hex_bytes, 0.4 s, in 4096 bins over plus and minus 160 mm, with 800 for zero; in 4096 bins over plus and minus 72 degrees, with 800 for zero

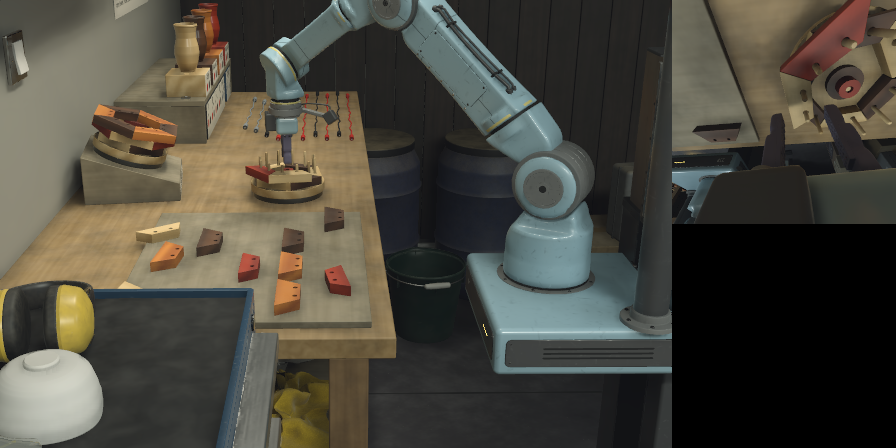R -102 497 1779, 1 100 0, -13 0 99, 41. Camera 603, 0 34 94, 100 0 0

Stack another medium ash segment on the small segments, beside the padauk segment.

AE55727347FC8037516F0
